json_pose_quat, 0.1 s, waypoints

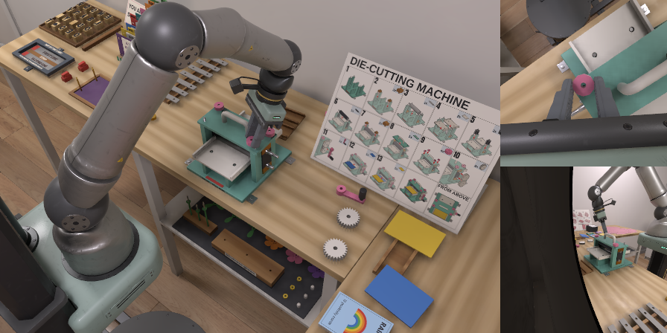R 455 -88 165, -31 18 -93, 49 87 0, 26. Camera -168 -634 981, 50 45 -74, 63 -78 -5
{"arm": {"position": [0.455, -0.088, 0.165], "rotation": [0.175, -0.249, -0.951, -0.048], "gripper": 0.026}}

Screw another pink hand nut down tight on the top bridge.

{"arm": {"position": [0.461, -0.091, 0.163], "rotation": [0.175, -0.249, -0.951, -0.047], "gripper": 0.016}}
